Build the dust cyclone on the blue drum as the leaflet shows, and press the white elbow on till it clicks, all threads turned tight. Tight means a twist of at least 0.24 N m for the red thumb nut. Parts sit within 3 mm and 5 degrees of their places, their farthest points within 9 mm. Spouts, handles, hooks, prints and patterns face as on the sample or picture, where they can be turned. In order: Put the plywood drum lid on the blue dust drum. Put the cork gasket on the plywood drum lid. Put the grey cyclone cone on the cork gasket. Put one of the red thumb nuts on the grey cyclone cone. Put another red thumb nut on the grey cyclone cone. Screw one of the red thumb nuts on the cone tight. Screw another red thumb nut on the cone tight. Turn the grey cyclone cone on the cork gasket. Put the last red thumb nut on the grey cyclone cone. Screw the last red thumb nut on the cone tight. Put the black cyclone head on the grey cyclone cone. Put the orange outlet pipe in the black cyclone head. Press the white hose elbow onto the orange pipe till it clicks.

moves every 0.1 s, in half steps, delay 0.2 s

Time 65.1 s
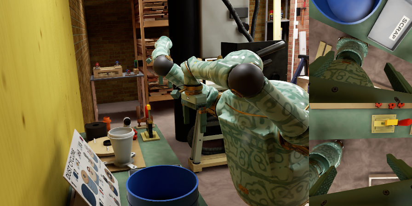C514 R512575645501600500463500593110e508538575 L532591511501600499463501593110e559536444

hold
R503496501 L503496501
R503490501e501494502 L503488501e504490502
R503480501e500488504 L503478501e507480503
R504470502e502480503 L503470501e512468504
R504462502e507470503 L503462501e515460505
R503454501e511462503 L503454501499500503500e519454508
R502446499499500503500e514458503 L503446501e520450509
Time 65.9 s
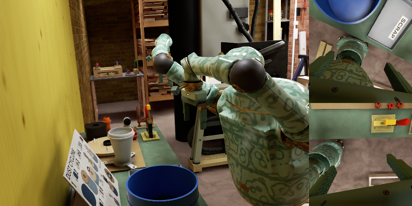C514 R513570645501600500463500593110e509534576 L533586511501600499463501593110e561529445

R502444499e514458503 L503444501500500500500e519452508
R502450499e511460503 L502450499e516454507
R502454499e511460503 L500454500e513458506
R500456500e511460503 L500456500e513456506
R500454500e511460503 L502456499e513456506
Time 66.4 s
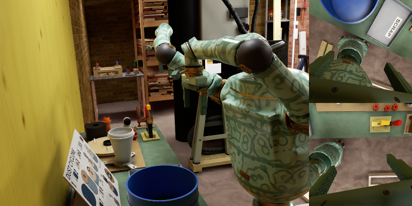C514 R513557645500600500463500593110e512523576 L533573511500600499463501593110e566517447

R502458499e510462501 L502458499e513456506
R502456499e510462501 L500456500e511458507
R502456499e511460503 L500454500e509458507
R500456500e508460502 L500456500e511456507
R500456500e508460502 L502456499e511456507
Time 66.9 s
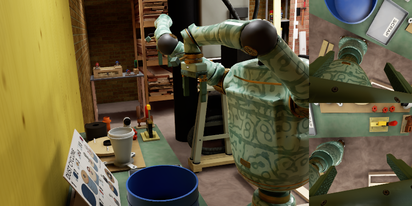C514 R513545645500600500463500593110e515512577 L533561512500600499463501593110e569505449

R500454500e508460502 L502456499e510456505
R502454499e508458502 L500456500e509458507
R502458499e507462503 L500458500e509458507
R500460500e507462503 L500458500e508458505
R500456500e507460503 L500456500e508458505
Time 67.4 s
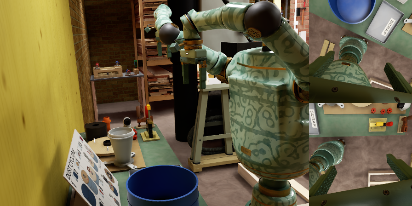C514 R513533645500600500463500593110e517502577 L533550512500600499463501593110e571494450

R500456500e507460503 L500456500e508458505
R500456500e507460503 L502458499e507460503
R500458500499500498500e505462501 L502458499e507460503
R500458500e505462501 L499458498e505460504
R500460500e504462500 L499460498e505460504
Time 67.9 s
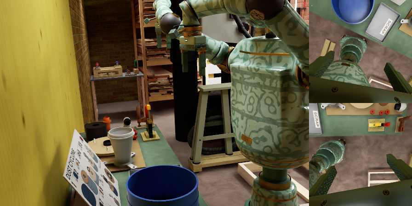C514 R512522645500600500463500593110e519492578 L533538511500600499463501593110e573483452

R502460499e503464498 L500462500e504460502
R502466499e501468497 L500466500e501462502
R500474500e499476498 L500474500e501470502
R499484498e499486498 L500484500e500482500
hold
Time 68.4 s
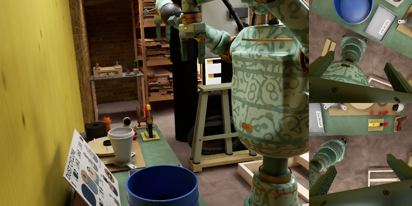C514 R512512645501600499463501593110e519483578 L532529511500600499463501593110e574473452

hold
hold
hold
R501498502
B500499500
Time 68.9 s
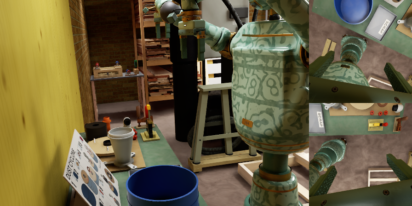C514 R512511645501600499463501593110e519482578 L532528511500600499463501593110e574472452

B503491503
B508477508
B512465513
L492500510499500498500 B514458515
B514459514
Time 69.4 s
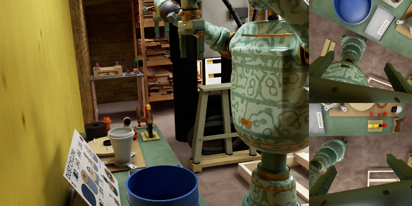C514 R507510647500600500462500592110e512482582 L530527514500600500462500592110e570472458

R502498499502500499500 B511466512
B507479508
hold
L508498493
hold
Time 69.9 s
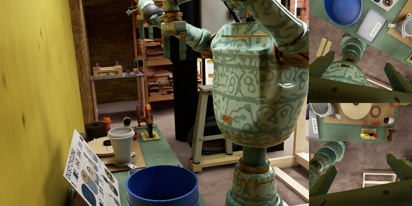C514 R489512657501600500458501591110e500483590 L517528525501600499458501591110e562472468

hold
hold
R499500503
hold
hold
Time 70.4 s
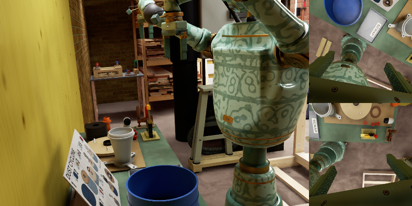C514 R490511657501600500458500591110e500483590 L518528525501600499458501591110e562472468

hold
hold
hold
R501500502
R504504502502500496500
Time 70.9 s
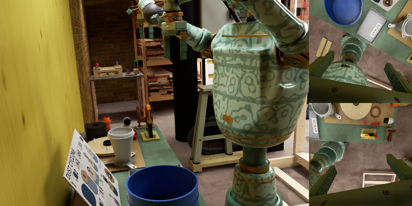C514 R490511657501600500458500591110e501483590 L518528524500600499458501591110e562472468

R506508506506502494500
R507514512508502490500
R509518518511502487500
R513522522513502483500e484532500
R515526526516504481500e481540500
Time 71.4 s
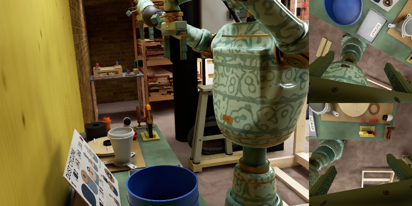C514 R491513658506600504459499591110e498487590 L518527524500600499458501591110e562472468

R520528530520504479500e478552499
R523526535522504475500
R526526540527504472500
R528522544530504468500e478582506
R533518548533504466500e482584509 Le500500500
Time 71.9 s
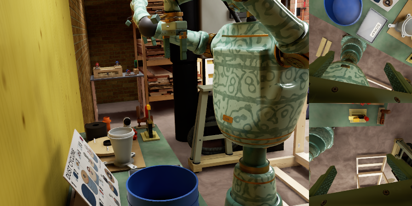C514 R496520666526594521461491592110e492502591 L518527524500600499458501591110e563472468

R535512551537504464500e487590513
R536502553540502462500e491598517
R536492553542500461500e498604520
R534482552545498459500e505608525
R528472551549496457500e514612531
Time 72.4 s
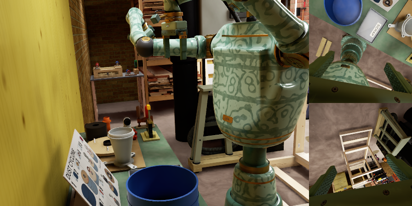C514 R505523679554570547458474587110e489526595 L518527524500600499458501591110e562472468

R522460548552494455500e523612535
R511452542554492454500
R500442535555488451500
R489436525555484451500
R473434514555482448500
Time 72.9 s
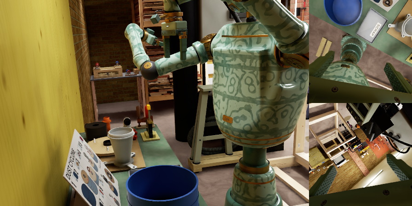C514 R510513691569516570440459568110e496555605 L518527524500600499458501591110e563473468

R457434502557478447500
R441438491556474445500
R427448479553470445500
R414460465551470441500
R402476454548468441500
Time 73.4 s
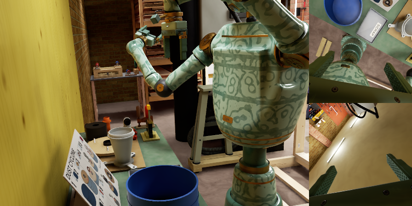C514 R498496692546449573411469534110e515577621 L518527524500600499458501591110e563473468

R395498446545464438500
R392524444540464434500
R393552450535468430500
R401582464529476424500e598504562
R414612484523486418500e600498554
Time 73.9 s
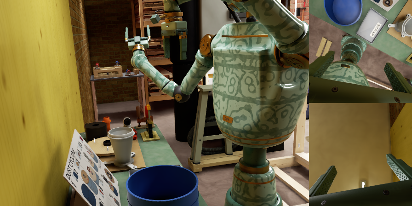C514 R471496679485414549402517500110e539585637 L518527524501600499458501591110e563473468

R434634507521494415500e599494545
R458650527522500412500e598490539
R485656542526504415500e597486533
R510648548527502421500e593482526
R530634545527500428500e585478521
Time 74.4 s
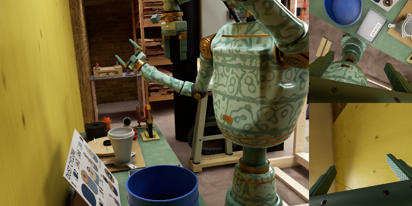C514 R453529679424442529440580503110e565583649 L518528524501600499458501591110e562473468

R545616540526496435500e578476516
R556600534527492444500e571472513
R560584529524490451500
R559566521524488458500
R557552517521486464500e549468512
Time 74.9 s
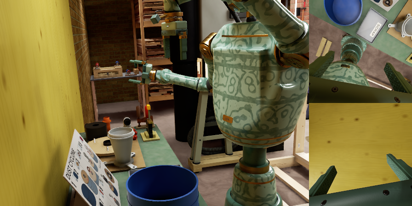C514 R463561689402489518494596526110e585576654 L518527524500600499458501591110e562472468

R555538514517486471500e543470509
R547526509516488476500e537472508
R541520506514488480500e530474508
R535514504511490487500e525478506
R525508503508492490500e518484503
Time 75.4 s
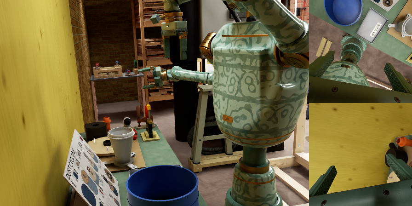C514 R477572693401515507517589543110e596569656 L518527524500600499458501591110e562472468

R515504502505496492500
R507502500
hold
hold
hold
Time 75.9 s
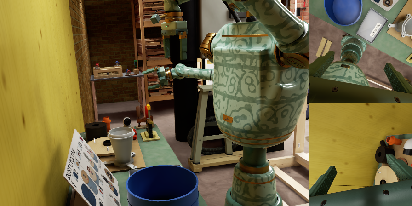C514 R482574694402522504521585549110e599566657 L518527524500600499458501591110e562472468

R493502492503498498474 L502492492499504503500
R486506480506496494500 L505486481499508505500
R472512461512492488500e487492513 L509494464496512509500
R459520443516488484500e472502512 L514508450495516510500
R444526431520486479500e459502518 L517528431495522515500
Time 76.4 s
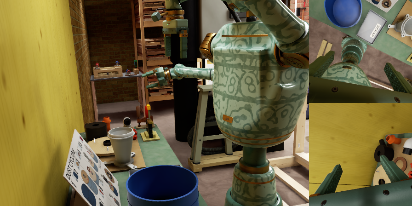C514 R479576690403526502523582553084e598564658 L519526521497600498463501593110e565472464

R440532424524484474500e453492526 L517546420495528519500
R441534421526484473500 L519558414495532522500
R443536420524484474500 L520562416495532522500
R445540421524482474500 L522564419496532524500
R448544424524482474500 L520566420497532523500
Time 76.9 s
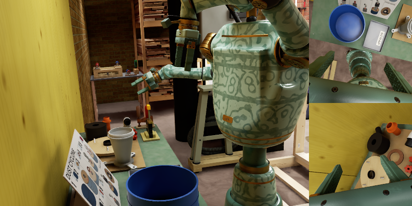C514 R464585670411546496530563572084e584564664 L523538501478598497487500599110e573483440

R449548423524484474500 L518566421499532522500
R452552424523484472500 L518566421500532523500
R456560426525484471500 L521566422503532524500
R461564430526482473500 L521566422503530521500
R466570436524482474500 L522566424503530521500
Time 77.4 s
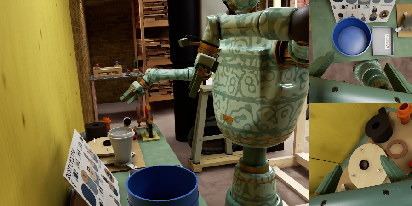C514 R450598650426567497530538588084e562561668 L528555481458591508518500598110e593508417

R469578441524484474500 L522562428503530521500
R470584450524484474500e408500471 L520554439504526519500
R469586460524484474500e418524453 L514542450505522516500
R468586470521484476500e433544440 L509528464503516510500
R471584475516486481500 L505516478501510506500
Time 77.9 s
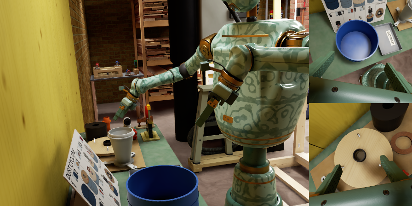C514 R441619637443582505522510597084e538560662 L533570464447581524541500591110e623525412

R475578482509492488500 L504508491
R478566487
R484548493
R492530498
R499514498
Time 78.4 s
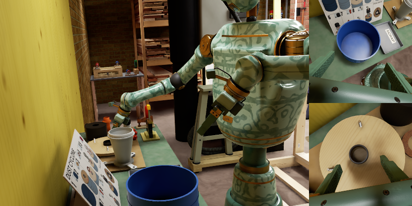C514 R434637633451587509517500599084e528570648 L534573461446580527545500589110e628525412

hold
hold
R500500500
hold
hold
R493506500500498500500
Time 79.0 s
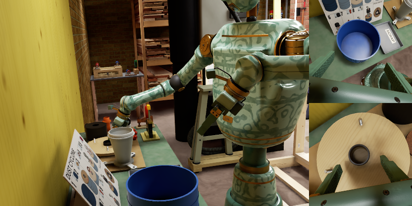C514 R434639633451587508517500599084e528571647 L534573461446580527545500589110e628525412

R483512499
R478522499502498499500
R478530502503496501500
R480530502
R486524504
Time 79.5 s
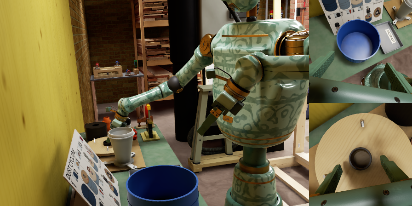C514 R429643633451587508515499599084e524573641 L534573461446580527545500589110e628525412

R491516501
R497508502
R498504501
R500500500
hold
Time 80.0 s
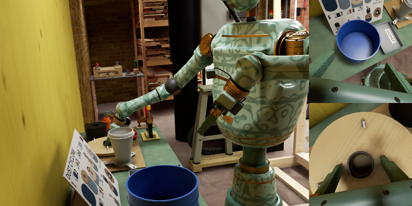C514 R427647634450586508514499599084e522574637 L534573461446580527545500589110e628525412

R501498502500500500460
R501500502500500500460
R500500500500500500460
R500500500500500500490
R500500500500500500490
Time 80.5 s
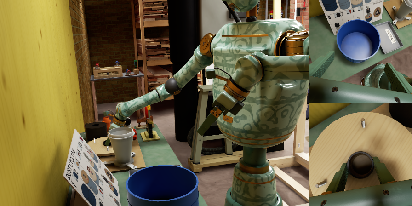C514 R427647634450586508514499599054e521574637 L534573461446580527545500589110e628525412

R500500500500500500490
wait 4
R500488500
R500472500
R497440499500498500500
R499410498499494503500
R499382498499492503500
R500374500499490503500
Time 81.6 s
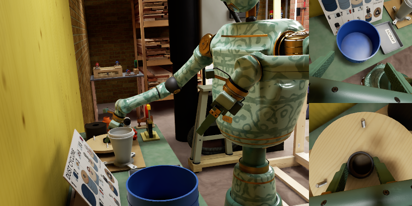C514 R427638634451587507512499599054e523571642 L534573461446580527545500589110e628525412

R498370497499490503500
R501376490499492503500
R509386469500492504500
R520400448500490504500
R532420425499490503500
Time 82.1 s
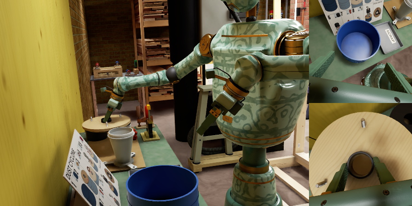C514 R428609631451587503505499600054e524559654 L534573461446580527545500589110e628525412

R539436409498490501500
R545454396498490501500
R547466392499490503500
R548478390499490503500
R548484390498488501500
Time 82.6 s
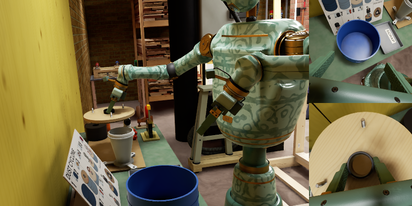C514 R439596608451587499497499600054e522557653 L534573461446580527545500589110e628525412

R550488389497488502500
R551490390497490502500
R551492390498490501500
R549494391498488501500
R549496391498488501500
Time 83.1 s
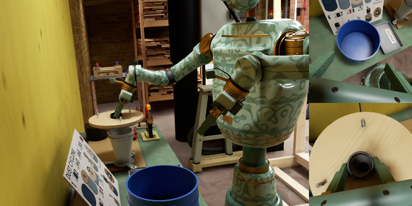C514 R451595580451587495488499599054e517565641 L534573461446580527545500589110e628525412

R551498390498490501500e485540420
R552498392498490501500
R552500392498490501500
R550500393498490501500
R551502395498488501500
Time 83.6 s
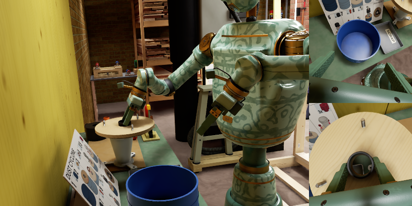C514 R464596551451587490480499598054e513574621 L534573461446580527545500589110e628525412

R553502394498488501500
R551504395500490500500
R553506394499490498500
R551504395497490499500
R552506396498490501500
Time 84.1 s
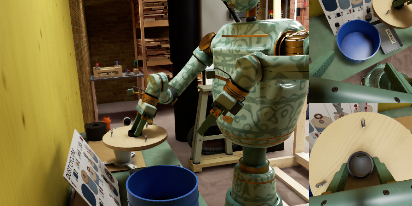C514 R476598523452587486471499596054e513579597 L534573461446580527545500589110e628525412

R552508396498490501500
R552510396500490500500
R552510396500490500500e516482418
R551514399497490499500e516478422
R547516404497490499500e520476428
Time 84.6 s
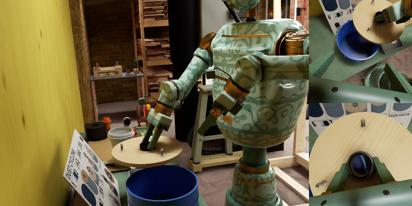C514 R489602496453587482463499593054e518577574 L534573461446580527545500589110e628525412

R541518421499492498500e520478437
R531518439500494500500
R520516463498496501500
R512512481498496501500
R508504493
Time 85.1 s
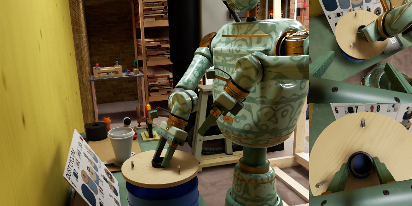C514 R498608476454586479458500591054e523572559 L534573461446580527545500589110e628525412

R503498501
hold
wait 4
R504492502
hold
hold
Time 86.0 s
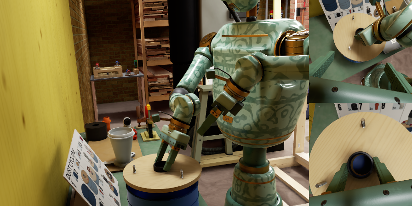C514 R498610475455587478457500590054e523572559 L534573461446580527545500589110e628525412

hold
R499502498
R495510496
R496514498501502502500
R501514502
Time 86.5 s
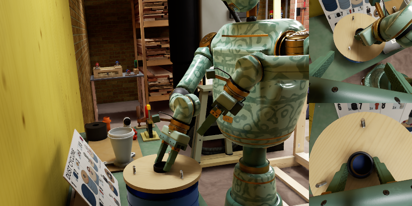C514 R498611475455586478457500590054e523572559 L534573461446580527545500589110e628525412

R504514502
R504512502
R503510501
R503508501
hold
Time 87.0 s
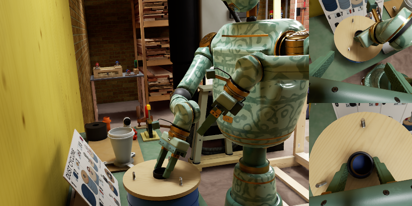C514 R498616475454587479457500590054e524573558 L534573461446580527545500589110e628525412

hold
hold
R501496502
hold
hold
R503500501500500500521
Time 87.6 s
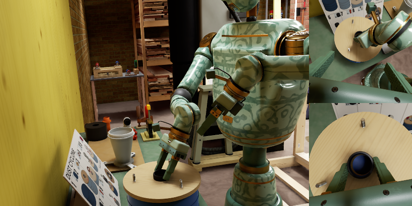C514 R498618475454586479457499590054e524573559 L534573461446580527545500589110e628525412

hold
hold
hold
R498500501
R498490501
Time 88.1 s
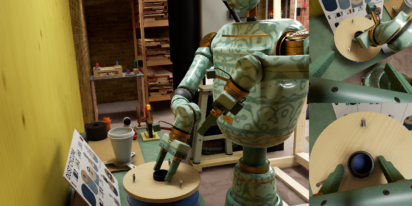C514 R498618475454586479457499590075e524573558 L534573461446580527545500589110e628525412

R501478502
R500468504499498498500
R496460509501498497500e485492507
R489452521502496496500
R480448537503494493535
